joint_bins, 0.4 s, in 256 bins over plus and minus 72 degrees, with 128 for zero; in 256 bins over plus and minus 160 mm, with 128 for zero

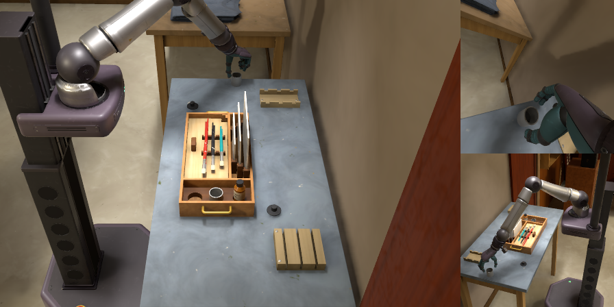R joints -34 66 17 74 -72 11 60, 523 476 65, -1 0 -100, 72 70 0, 60, tips 15 9 124, 24 84 126, 7 84 125, -10 40 66, -21 39 59. Torso joints 821. Base. Camera 446 -1165 1108, 3 74 -67, 100 -2 2

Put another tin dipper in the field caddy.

124 131 121 126 126 123 134 134 128 132 128 128 125 128 128 124 128 128 128 128 128 128 128 128 128 128 128
